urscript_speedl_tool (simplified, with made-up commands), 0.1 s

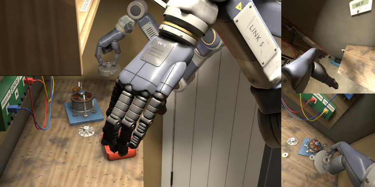R -124 624 1379, 1 100 0, -100 1 3, 23, tips 15 27 124, 24 66 125, 6 66 125, -10 42 57, -22 41 52. L -6 325 497, -8 100 6, 66 1 75, 96, tips 15 12 123, 21 -106 124, 4 -106 125, -13 -107 122, -28 -104 102. Base. Camera 1678, 0 48 88, 100 0 0

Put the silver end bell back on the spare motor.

right: speedl(in_tool([0.117, 0.203, -0.004, 0.00, 0.00, 0.00]), a=5)
right: rq_move(233)
right: set_thumb([0.000, 0.000, 0.000])
right: set_index([0.000, 0.000, 0.000])
right: set_middle([0.000, 0.000, 0.000])
right: set_ring([0.000, 0.000, 0.000])
right: set_little([-0.004, 0.012, -0.010])
left: speedl(in_tool([0.002, -0.005, 0.003, 0.00, 0.00, 0.00]), a=5)
left: rq_move(0)
left: set_thumb([0.000, 0.000, 0.000])
left: set_index([0.000, 0.000, 0.000])
left: set_middle([0.000, 0.000, 0.000])
left: set_ring([0.000, 0.000, 0.000])
left: set_little([0.000, 0.000, 0.000])
set_base([0.000, 0.000, 0.00])
